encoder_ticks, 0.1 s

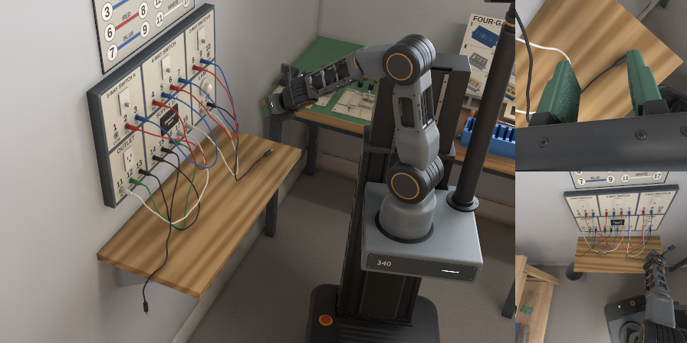R joints 119 7 123 -65 15 -93, -212 -397 189, -52 -47 -71, -58 81 -11, 46. Torso joints 466. Base. Camera 1388 -236 1213, -78 -10 -62, -15 99 3
3405,2133,3452,1304,2214,994,46,466,0,0,2048

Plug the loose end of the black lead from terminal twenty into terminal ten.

3388,2144,3442,1323,2303,1050,46,466,0,0,2048
